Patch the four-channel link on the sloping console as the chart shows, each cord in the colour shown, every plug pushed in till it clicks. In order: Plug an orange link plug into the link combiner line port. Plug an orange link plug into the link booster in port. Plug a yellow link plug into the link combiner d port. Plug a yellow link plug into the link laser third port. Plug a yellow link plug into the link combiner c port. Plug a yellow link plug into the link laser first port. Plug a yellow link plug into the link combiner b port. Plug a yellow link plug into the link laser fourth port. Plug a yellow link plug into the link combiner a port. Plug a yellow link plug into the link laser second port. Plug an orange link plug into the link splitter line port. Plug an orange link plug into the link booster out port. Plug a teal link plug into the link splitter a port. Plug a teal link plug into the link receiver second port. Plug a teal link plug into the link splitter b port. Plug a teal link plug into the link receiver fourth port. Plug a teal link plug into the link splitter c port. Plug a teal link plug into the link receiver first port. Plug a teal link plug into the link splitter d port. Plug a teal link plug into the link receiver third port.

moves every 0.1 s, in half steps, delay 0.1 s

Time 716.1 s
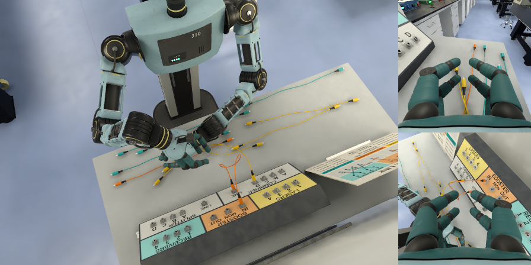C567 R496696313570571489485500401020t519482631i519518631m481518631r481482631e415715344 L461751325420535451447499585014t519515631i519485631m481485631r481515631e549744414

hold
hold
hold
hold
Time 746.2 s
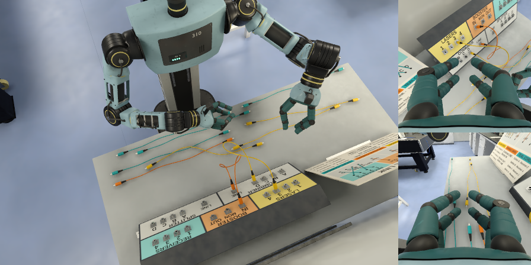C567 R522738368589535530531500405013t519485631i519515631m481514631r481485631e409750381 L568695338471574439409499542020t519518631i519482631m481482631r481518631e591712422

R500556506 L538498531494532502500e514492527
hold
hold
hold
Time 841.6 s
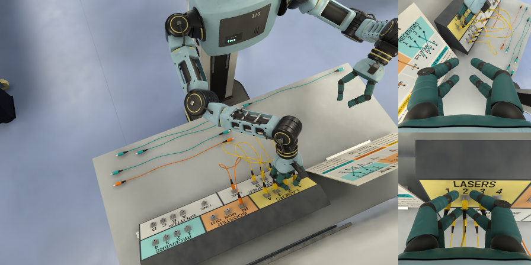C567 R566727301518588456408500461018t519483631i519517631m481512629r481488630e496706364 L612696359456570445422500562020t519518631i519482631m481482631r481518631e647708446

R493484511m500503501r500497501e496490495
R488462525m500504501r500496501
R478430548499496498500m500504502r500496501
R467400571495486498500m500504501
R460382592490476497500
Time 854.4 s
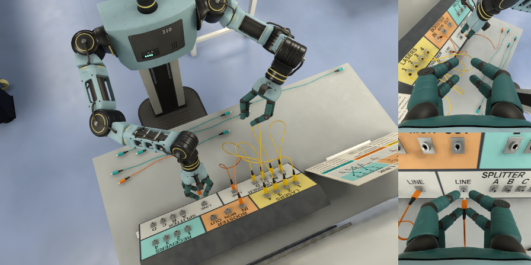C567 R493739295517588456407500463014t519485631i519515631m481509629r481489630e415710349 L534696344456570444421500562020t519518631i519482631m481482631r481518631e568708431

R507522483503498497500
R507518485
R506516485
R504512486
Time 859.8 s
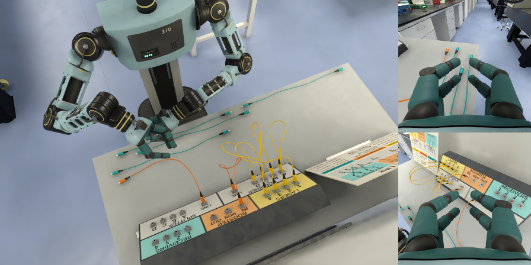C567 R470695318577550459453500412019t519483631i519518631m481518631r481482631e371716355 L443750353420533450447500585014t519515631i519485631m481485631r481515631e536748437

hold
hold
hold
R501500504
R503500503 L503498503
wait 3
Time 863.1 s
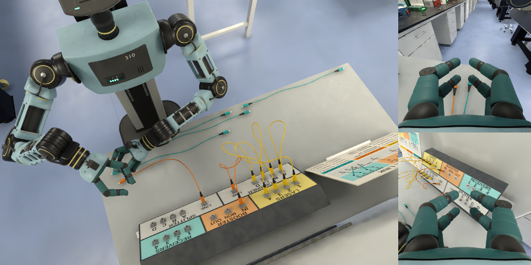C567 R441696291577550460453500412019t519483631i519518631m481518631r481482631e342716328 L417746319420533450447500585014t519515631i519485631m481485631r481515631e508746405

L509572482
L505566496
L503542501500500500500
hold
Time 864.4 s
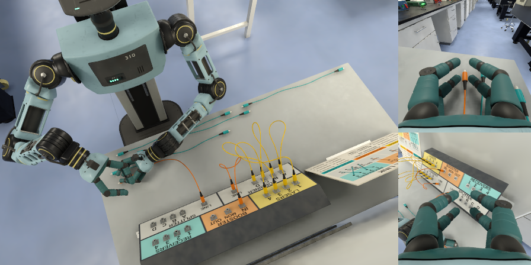C567 R441696291577550460453500412019t519483631i519518631m481518631r481482631e342716328 L419760314420533450447500585014t519515631i519485631m481485631r481515631e506746404

L501520502
hold
hold
hold
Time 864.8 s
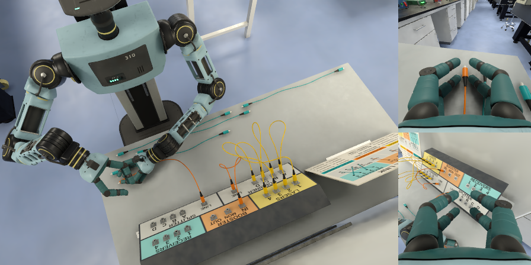C567 R442695291577550460453500412019t519483631i519518631m481518631r481482631e342716328 L419764314420533450447500585014t519515631i519485631m481485631r481515631e506747405

hold
Lm500509499r500491499
Lm500516493r500484493
Lm500514494r500486494
Lm499508496r499492496
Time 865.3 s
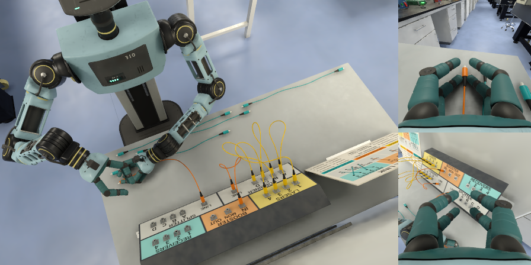C567 R442695291577550460453500412019t519483631i519518631m481518631r481482631e342716328 L419764314420532450447500585014t519515631i519485631m481490630r481511630e506747405

Lm499507496r498492496
Lm499507497r498493497
Lm499507497r498493497
L501502504
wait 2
L501482504
L505458502500498500500
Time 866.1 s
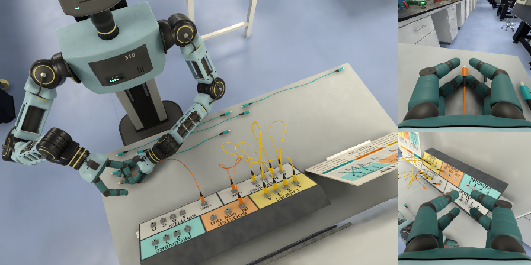C567 R441695291577550460453500412019t519483631i519518631m481518631r481482631e342716328 L419764314420532450447500585014t519515631i519485631m481490629r481510630e506747405

L520422497504490499500
L544396493509478497500
L576384488519464493500
L604386481526450489500
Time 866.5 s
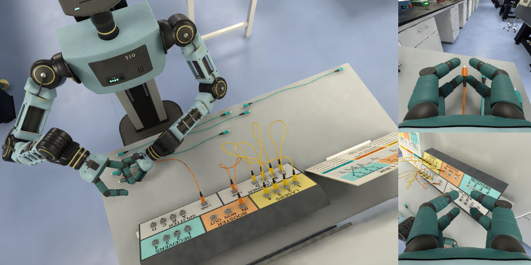C567 R442696291577550460453500411019t519483631i519518631m481518631r481482631e342716328 L422754313422534447443499582014t519515631i519485631m481490629r481510630e508746405

L625394476530442488500
L634400473531436487500
L641404472533432486500
L643406472535430486500
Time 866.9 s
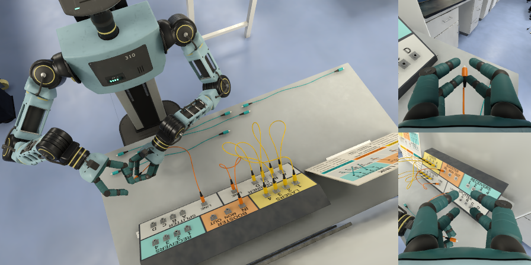C567 R442695291577550460453500411019t519483631i519518631m481518631r481482631e342716328 L440737309442548434422492562014t519515631i519485631m481490629r481510630e511743403

L643408472535430486500
L642410470535430486500e515424416
L643414467535430486500e515412414
L644418463537430485500
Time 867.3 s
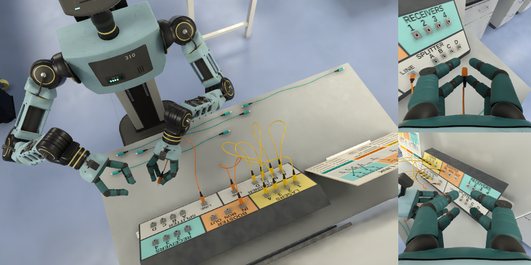C567 R442695291577550460453500412019t519483631i519518631m481518631r481482631e342716328 L464723304473565429404490527014t519515631i519485631m481490629r481510630e514734392

L644428452540428486500
L641448443540430488500
L617492428535438492500
L588534419530452496500
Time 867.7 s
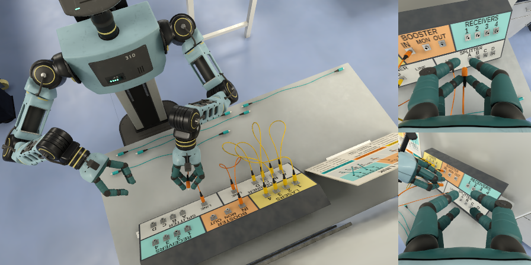C567 R442695291577550459453500412019t519483631i519518631m481518631r481482631e342716328 L488713296504580440401495487014t519515631i519485631m481490629r481510630e515719379

L557554425523466498500
L535554441515478499500
L516536467506488500500
hold
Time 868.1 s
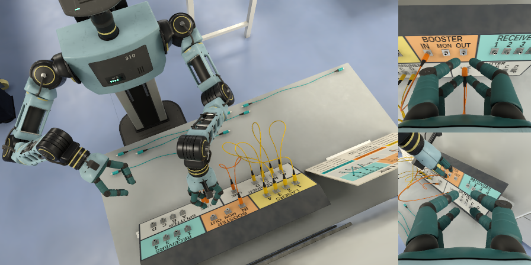C567 R442696291577550460453500412019t519483631i519518631m481518631r481482631e342716328 L500719284517588456407500464014t519515631i519485631m481490629r481510630e509710371

hold
hold
hold
L501500502
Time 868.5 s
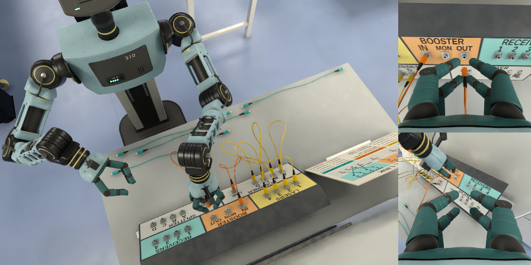C567 R442695291577550460453500412019t519483631i519518631m481518631r481482631e342716328 L501721282518588457407500462014t519515631i519485631m481490629r481510630e508710371

L501500502
hold
hold
L505506496
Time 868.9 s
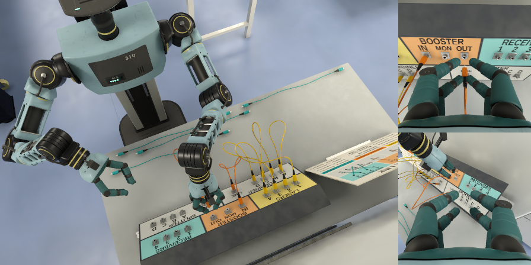C567 R442696291577550460453500412019t519483631i519518631m481518631r481482631e342716328 L501721282518588457407500462014t519515631i519485631m481490629r481510630e508710371

L507514489501502502500
L511518483
L511520482501502502500
L511518483
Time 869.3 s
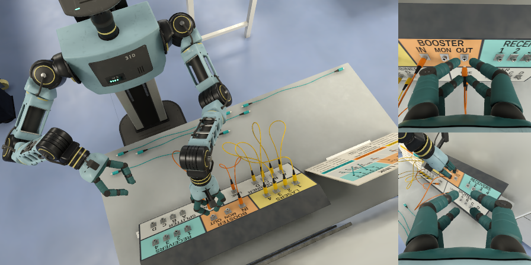C567 R442695291577550460453500412019t519483631i519518631m481518631r481482631e342716328 L501723280517589457407500463014t519515631i519485631m481490629r481510630e508710370

L508516487498502501500
L506512487
L505512490
L504512488
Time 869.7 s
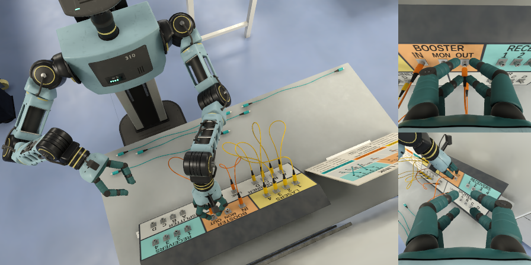C567 R442695291577550460453500412019t519483631i519518631m481518631r481482631e342716328 L503726277516589457407499464014t519515631i519485631m481490629r481510629e507709370

L506514487
L507516485
L509518484
L509520484m500506498
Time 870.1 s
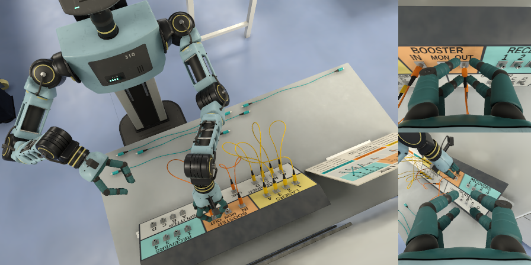C567 R441695292577549459453500412019t519483631i519518631m481518631r481482631e342716328 L503727276516589456407499464014t519515631i519485631m481491629r481511629e506708369

L508520487
L507516489
hold
L503508497
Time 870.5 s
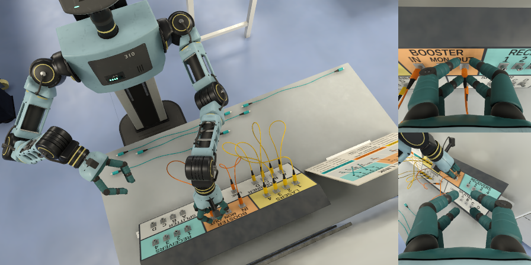C567 R441695292577549459453500412019t519483631i519518631m481518631r481482631e342716328 L504728275516589457407499464014t519515631i519485631m481491628r481510629e505708369

L501502504
L500500506
R502500499
hold
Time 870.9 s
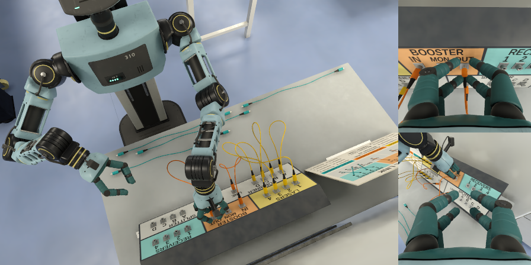C567 R442696291577550460453500412019t519483631i519518631m481518631r481482631e342716328 L504728275516589457407499464014t519515631i519485631m481491629r481510629e505708369

hold
hold
hold
R486500496503492508500t500502499i500496499m500497499r500503499 Lm500504499r500496499
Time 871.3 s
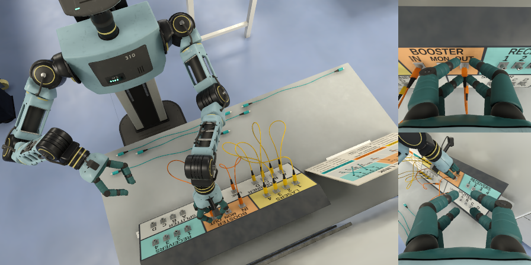C567 R442695291577550460453500412019t519483631i519518631m481518631r481482631e342716328 L503728276516589456407499464014t519515631i519485631m481490629r481510629e506709369

R469500490505482515500t500509497i500486495m500487495r500513495 L499496504m500500499r500500499
R441498476507464527500t500503499i500495499m500495499r500505499 L495478517t500502500i500498500m500498500r500502500e511492502
R422496470511452537500t500509497i500486495m500486495r500514495 L488452534m500498500r500502500
R423494472512452534500t500500501i500499501m500500501r500500501 L479418560496508499500i500498500
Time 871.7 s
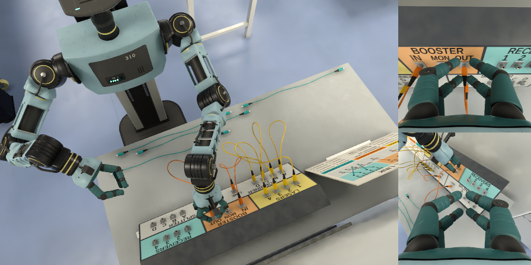C567 R436696289576558470464499407006t519488629i519510629m481510628r481490628e340714328 L503726276516588456407499464016t519516631i519484631m481489629r481512629e506709370

R437492482510460528500t500496502i500506503m500506503r500494503 L469392583491518499500t500501500m500496501r500504501
R461494490507474519500 L461380600486530496500i500499500m500495501r500504501
R482496498 L449382611482538496500r500504501e548500530
L424412611477548500500m500496501r500503501e564498544
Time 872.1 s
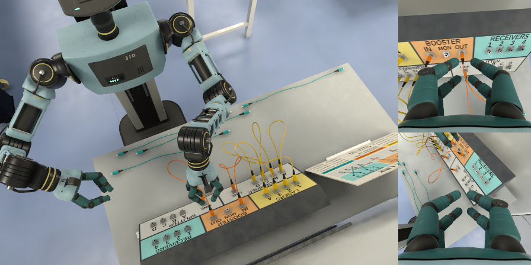C567 R426696286571570489485500401011t519486631i519513631m481513630r481487631e340708325 L498709289512585449403498474019t519517631i519483631m481485630r481515630e512709373

L396450608474556505500e570500554
R501498502500500500500i500501500 L371492600474560509500m500498501e552522554
R501500502 L357520590475562513500e527548548
L352540579476562515500e507568544
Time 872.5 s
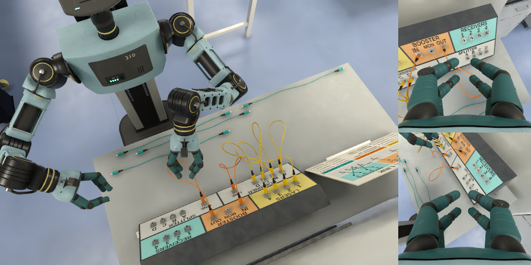C567 R426695286570571490486500401013t519485631i519514631m481514631r481485631e341707325 L484701303497577436400496499019t519518631i519482631m481483631r481517631e522710380

L349550571474560515500e489582542
L350558567474560515500e475592545
L349562565472560518500
L351568558472562518500
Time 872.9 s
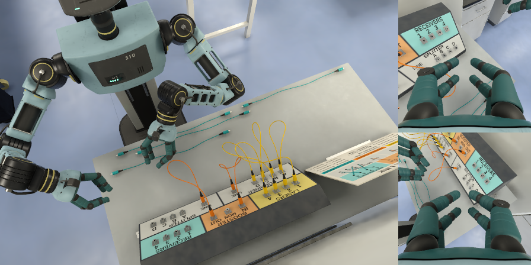C567 R426696285570571490486500401014t519485631i519515631m481514631r481485631e341707325 L459708314470566431406491533019t519518631i519482631m481482631r481517631e521722387

L353576551470562519500
L357586539470564519500
L363598526469566519500
L377614511469566519500
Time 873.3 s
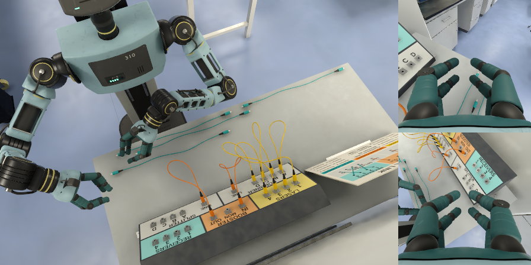C567 R426696285570571490486500401014t519485631i519515631m481514631r481485631e341707325 L432721323439550439426492567019t519518631i519482631m481482631r481517631e516735395

L392628499469562519500
L420642494476548515500
L449644494482530510500
L474626498489516506500
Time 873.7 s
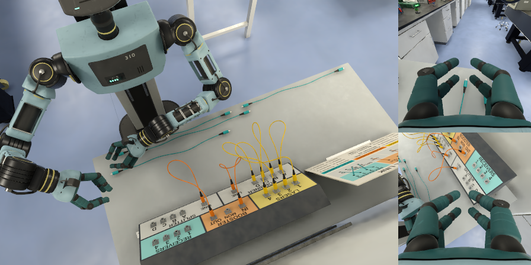C567 R425696285570571490486500401014t519485631i519515631m481514631r481485631e341707325 L414742323417536456453498588019t519518631i519482631m481482631r481517631e511741400

L490596501
L499560503
hold
hold
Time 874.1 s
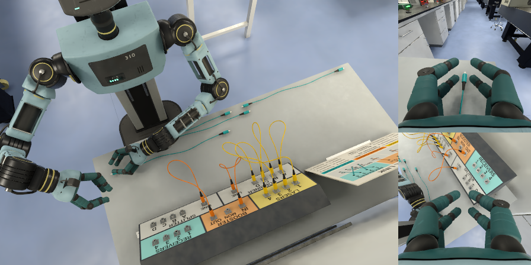C567 R425696285570571490486500401014t519485631i519515631m481514631r481485631e341707325 L412756323415532459457500590019t519518631i519482631m481482631r481517631e509744403

hold
hold
hold
L495512498500508500500t500498499i500504499m500504499r500497499
L492522494500516500500t500491497i500514495m500514495r500487495
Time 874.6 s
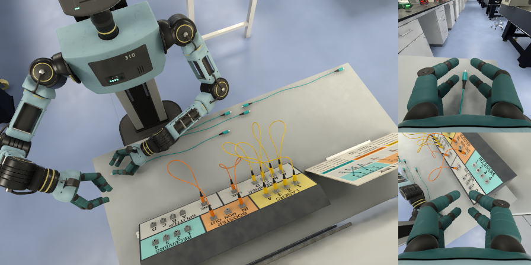C567 R425696285570571490486500401014t519485631i519515631m481514631r481485631e341707325 L412757322415533459457500590019t519518631i519482631m481482631r481517631e509744403

L494528494500516500500t500497499i500505498m500505498r500495498e491494475
L497526497t500491497i500514494m500514494r500486494
L500524500t500501501i500500501m500500501r500500501
L501520502t500495499i500508498m500508498r500492498
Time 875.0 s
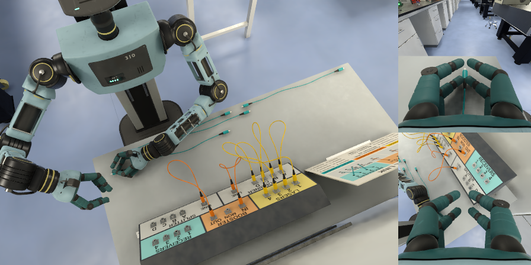C567 R425696285570571490486500401014t519485631i519515631m481514631r481485631e341707325 L411762321412533466464500593000t519510628i519494627m481493627r481507627e508744400

Lt500505503i500491504m500492504r500509504
L501510502t500505502m500490504r500510504
Li500491503m500489504r500512505
Lm500493502
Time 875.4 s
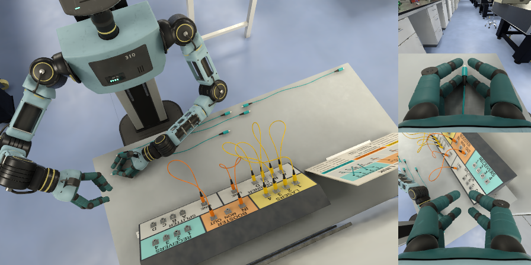C567 R426696285570571490486500401014t519485631i519515631m481514631r481485631e341707325 L411764322412532466464500593009t519514631i519488630m481487630r481513630e507744400

Lm500494502
hold
Lm500516493r500484493
Lm500516493
Lm500514494r500486494
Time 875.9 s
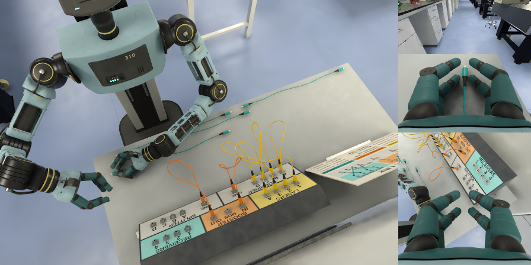C567 R426696285570571490486500401014t519485631i519515631m481514631r481485631e341707325 L411764321412532466464500593013t519515631i519486631m481484632r481515632e507744400

Lm499507497r498493497
Lm499507497r498493497
Lm499507497r498493497
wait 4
L501482502
L504456501502498499500
L516420497507486495500
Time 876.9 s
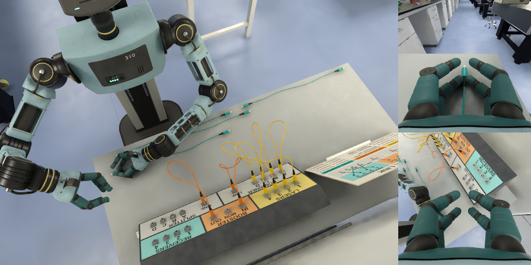C567 R425696285570571490486500401014t519485631i519515631m481514631r481485631e341707325 L411764321412533466464500593013t519515631i519486631m481490629r481510629e507744400

L530394494513472494500
L545386491521452488500
L560392483526436485500
L571402478532424483500
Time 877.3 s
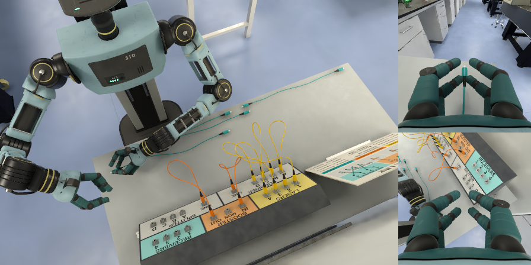C567 R426696285570571490486500401014t519485631i519515631m481514631r481485631e341707325 L415750320418539458453496588013t519515631i519486631m481490629r481510629e512740399

L577410473534418482500
L581416470534416482500
L581420470534416482500
L580426468534416482500
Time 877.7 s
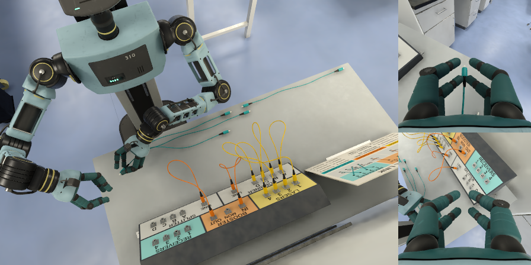C567 R425696285570571490486500401014t519485631i519515631m481514631r481485631e341707325 L427735316445556438421488560014t519515631i519485631m481490629r481510629e509739394

L578430469536418481500
L578440462538418481500
L579452454538420481500
L580482436538422482500
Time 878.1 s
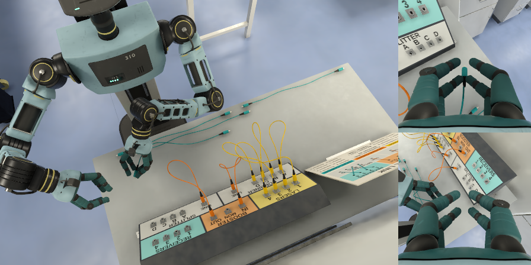C567 R426696285570571490486500401014t519485631i519515631m481514631r481485631e341707325 L439726310476570433403489522014t519515631i519485631m481490629r481510629e501732380

L577512418535428486500e454430442
L570554404531444491500
L567584401522460497500
L581590423515474499500
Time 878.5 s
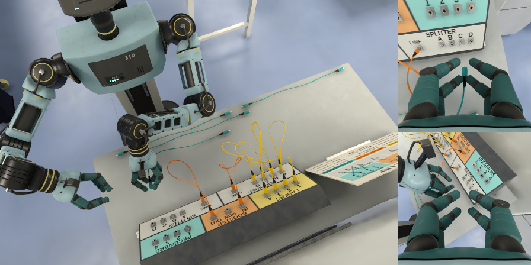C567 R425696285570571490486500401014t519485631i519515631m481514631r481485631e341707325 L454725297511585448403498475014t519515631i519485631m481490629r481510629e493721370

L596578454509484501500
L595550486
L580528506
L551512512
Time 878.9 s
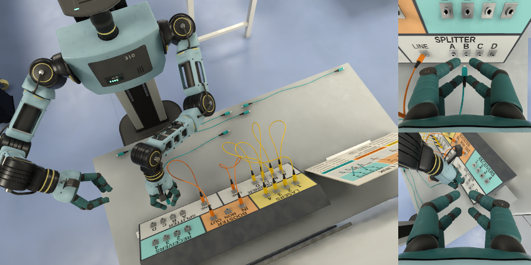C567 R425696285570571490486500401014t519485631i519515631m481514631r481485631e341707325 L466737287517588456407500464014t519515631i519485631m481490629r481510629e495721371

L527504510
hold
hold
hold
